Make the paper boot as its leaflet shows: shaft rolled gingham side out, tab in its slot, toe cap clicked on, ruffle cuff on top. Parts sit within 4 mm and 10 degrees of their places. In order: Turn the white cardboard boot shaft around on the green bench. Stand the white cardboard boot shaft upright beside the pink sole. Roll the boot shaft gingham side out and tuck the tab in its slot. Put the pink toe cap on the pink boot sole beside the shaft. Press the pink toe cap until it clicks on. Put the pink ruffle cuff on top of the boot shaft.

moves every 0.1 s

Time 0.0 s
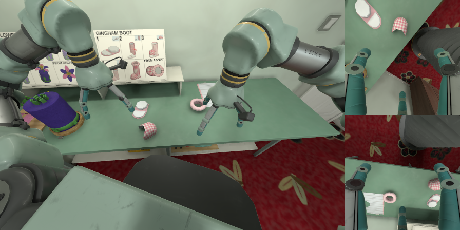C550 R539582311500600500405500530142t500418647i571541647m429541647e605540292 L447576323500600500595500470142t500582647i571459647m429459647e385546310 E517550

R501499498 L501499498
B503497497
B509491491
B519482481
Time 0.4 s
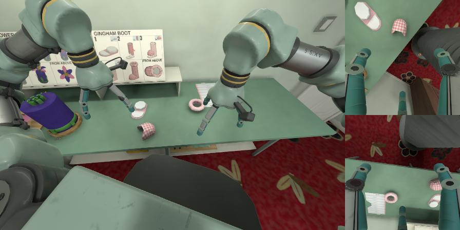C550 R540582311501600500405501530142t500418647i571541647m429541647e606540293 L447576323501600500595499470142t500582647i571459647m429459647e386546311 E518550

R505500501 B528472471
L507498502 B536463463
B542456457
B546452453
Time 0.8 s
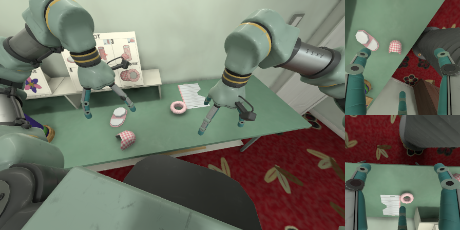C550 R540582311500600499405500530142t500418647i571541647m429541647e602540291 L448576323500600499595500470142t500582647i571459647m429459647e382546308 E518550

B547451451
B546452451
B544454454
B540459458
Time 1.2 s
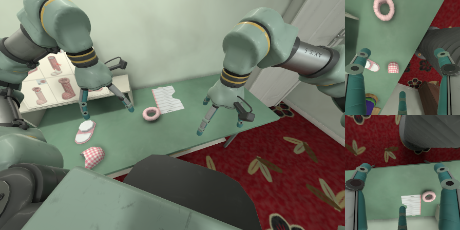C550 R539582310500600500405500530142t500418647i571541647m429541647e604539292 L447576322500600499595500470142t500582647i571459647m429459647e384546309 E517550

B534465465
B526474473
B516483483
hold
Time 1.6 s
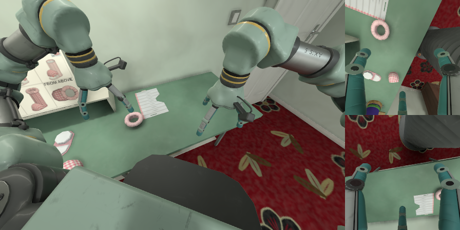C550 R538582310499600500405500530142t500418647i571541647m429541647e601539291 L446576322499600499595500470142t500582647i571459647m429459647e381546308 E517550

hold
hold
hold
hold
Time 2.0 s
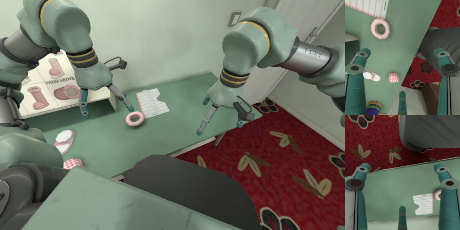C550 R539581311500600500405501530142t500418647i571541647m429541647e606540293 L447576323500600500595500470142t500582647i571459647m429459647e386546311 E518550

hold
hold
hold
hold
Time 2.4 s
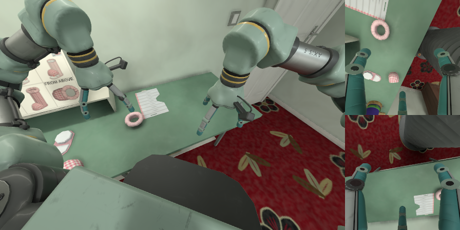C550 R539582311500600500405500530142t500418647i571541647m429541647e604540292 L447576322500600500595500470142t500582647i571459647m429459647e384546310 E517550

hold
hold
hold
hold
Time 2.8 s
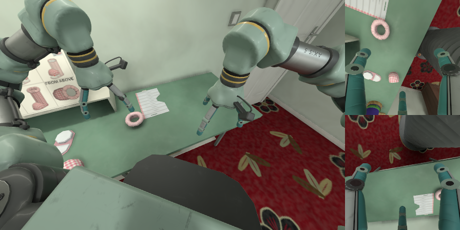C550 R539582311500600500405500530142t500418647i571541647m429541647e605540292 L447576323500600500595500470142t500582647i571459647m429459647e385546310 E517550

E509493
E528478
E547462
E553458
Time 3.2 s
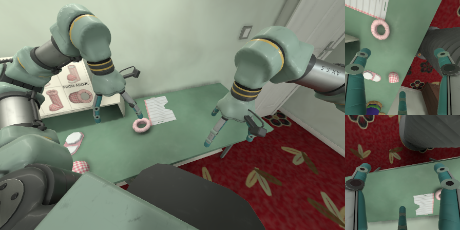C545 R548584305500600500409500541142t500418647i571541647m429541647e611541280 L457578327500600500591500460142t500582647i571459647m429459647e394548322 E524545

E539469
hold
hold
hold
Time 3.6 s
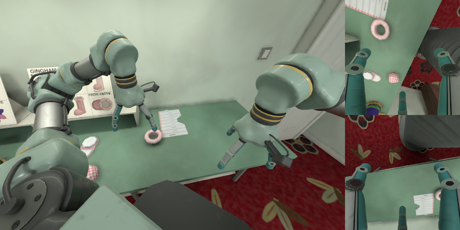C540 R556585300500600500413500550142t500418647i571541647m429541647e616543267 L468580331500600500587500450142t500582647i571459647m429459647e405549332 E530540

hold
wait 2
R502503496504498503500t500505500i496498500m504498500 L504502505
R504509494509495506500t500512500i490494500m510494500 L510505512
R508520489517491512500i490494500m510494500 L519512526
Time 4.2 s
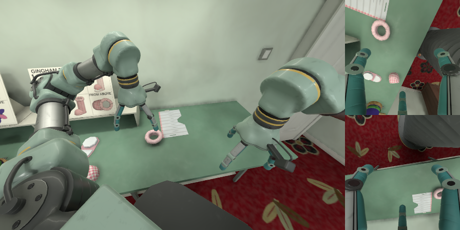C540 R556587299497600504412495548132t500426647i564537647m436537647e618545266 L470581333500600499587500450142t500582647i571459647m429459647e406550333 E530540

R512530486525487517500t500510499i491495499m509495499 L528518538
R515539482532484521500t500506500i491495500m509495500 L534523549
R516543480537483522500t500506500i490495500m510495500 L538525555
R515543479538484521500t500505500i490494500m510494500 L538526555
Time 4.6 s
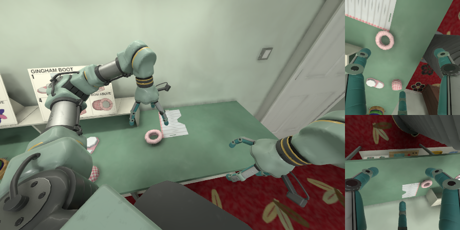C540 R559598295474591533410464526109t500435647i553531647m447531647e631566248 L479587347500600499587500450142t500582647i571459647m429459647e413552337 E530540

R514541481538485519500t500506500i490494500m510494500 L536525553
R511531485531488514500t500507500i496498500m504498500 L535526553
R507519490t500508500i496498500m504498500 L535527555
R504508494t500508500 L530523546e539512515
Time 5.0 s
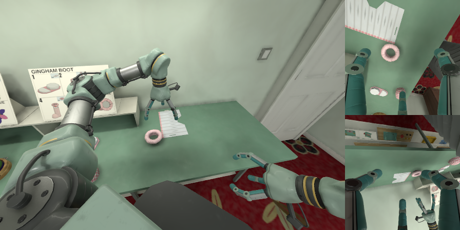C540 R562607292456572554415447502093t500444647i546527647m454527647e636588218 L490595364500600499587500450142t500582647i571459647m429459647e424554344 E530540

R501502498504499502500t500502500i491494499m509494499 L520516532
Ri499499500m501499500
R499499499t500499500i499499500m501499500
Rt500503500i504502500m496502500
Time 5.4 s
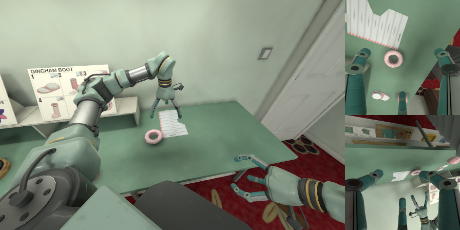C540 R562608292455571555416446501087t500445647i543525647m457525647e636589214 L494599370500600499587500450142t500582647i571459647m429459647e430557345 E530540

hold
Ri502501500m498501500
hold
hold
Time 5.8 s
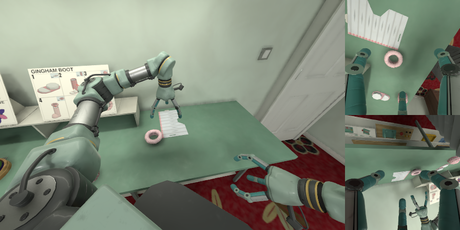C540 R562608292455571555416446501088t500448647i545526647m455526647e636589214 L494599370500600500587500450142t500582647i571459647m429459647e430557345 E530540

L499497498
L499497498
hold
hold
hold
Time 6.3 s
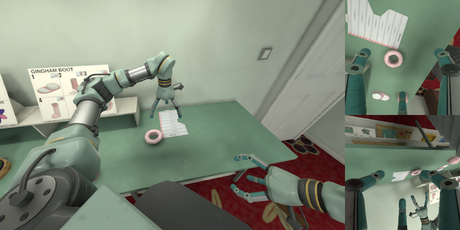C540 R562608292455571555416446501088t500448647i545526647m455526647e636589214 L494598370500600500587500450142t500582647i571459647m429459647e430556345 E530540

R503501497504498502500t500505500i495498500m504498500 L503503504
R506505493509497504500t500512500i489494500m511494500 L508509511500501500500
R509513488518495507500t500512500 L514518521
R509520484525494509500t500512500i490494500m510494500 L520525529
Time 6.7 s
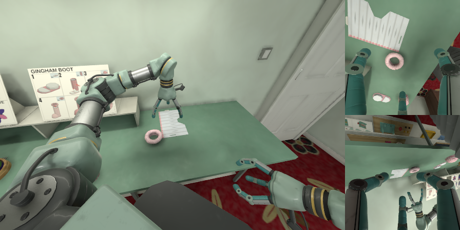C540 R564610290450563560418443492067t500459647i536521647m464521647e636591206 L496601374500600499586500450142t500582647i571459647m429459647e432557346 E530540

R508524484528494509500t500502500i497498500m503498500 L521528530
R506525488527495508500t500509498i489493497m511494497 L519528527501500500500
R504524492524496507500t500504500i496498500m504498500 L515526523
R502524494522496507500t500508498i492495498m508495498 L513525521
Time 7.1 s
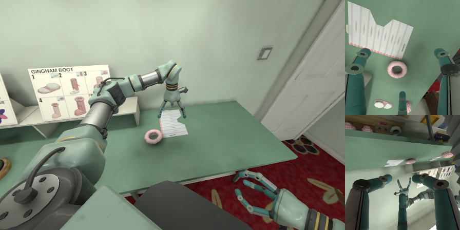C540 R565617287441540570425441471050t500466646i528516646m471517646e633595185 L502610382500600499586500450142t500582647i571459647m429459647e440561348 E530540

R502524496521497506500t500500501i501501501m499500501e488511477 L511525518
R503522497519499505500e484521480 L509525515
R504521498518500504500e474535480 L507525511
R503519498516500504500e464548479 L506525509
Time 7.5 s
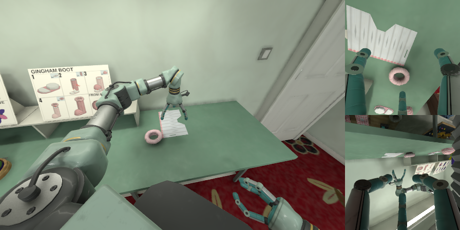C540 R566624287438523575429443458051t500466647i529517646m471516646e628599178 L505618387500600500586500450142t500582647i571459647m429459647e446565349 E530540

R502518498516500504500 L505525508
R501517497516500505500 L506529509
R501518497517500505500 L507539512
R502516497516500504500 L508547513500501500500
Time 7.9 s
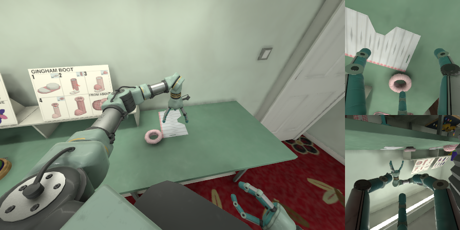C540 R566629286437507577432447449052t500466647i529517646m471517646e615615172 L507628391500600500586500450142t500582647i571459647m429459647e449570349 E530540

R501511497 L507545512e522527496
R501505498507500501500 L505535508e519523497
L503521504501500500500
hold
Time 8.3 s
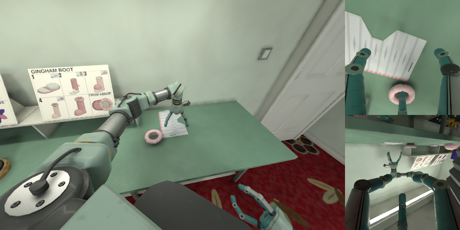C540 R567631286437500577433450445052t500466647i529517646m471517646e606623170 L509639393500600500586500449142t500582647i571459647m429459647e455577348 E530540

hold
L499500499
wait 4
R499498499
L498498499
hold
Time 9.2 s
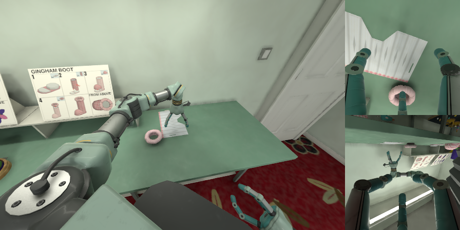C540 R567631286437500577433450445052t500466647i529517646m471517646e606623170 L509639393500600500586500449142t500582647i571459647m429459647e455578348 E530540

R499498499
hold
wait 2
Rt500506500i496497501m504498501 L500506499
Rt500512500i490494501m510495501 L501514500
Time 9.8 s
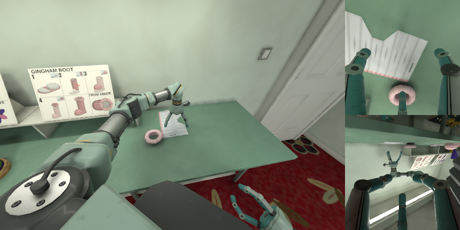C540 R567631286437500577433450445051t500467647i529517646m471516646e606623170 L509639394500600500586500449142t500582647i571459647m429459647e455578348 E530540

Ri490494500 L503528501
Rt500507498i492495497m508495497 L504537503
Rt500502499i497498499m503498499 L504541503
Rt500501500m501499500 L502538502
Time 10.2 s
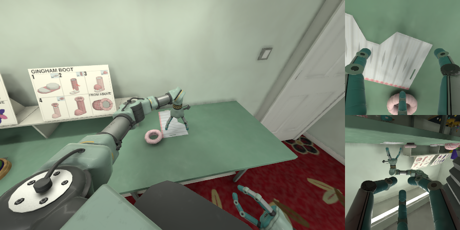C540 R567631286437500577433450445028t500478646i519511645m481511645e607623170 L510649394500600500586500449142t500582647i571459647m429459647e458583346 E530540

Rt500500501m500500501 L501528501
Ri500500501 L500518500
hold
L500503499500499499500
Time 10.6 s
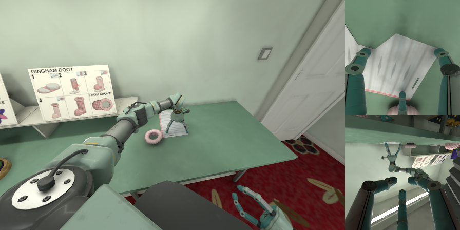C540 R567631286437500577433450445029t500478647i519511646m481511646e606623170 L510656395500600500586500449142t500582647i571459647m429459647e461586345 E530540

R499499499
hold
L499499499500500500500
hold
L500499498
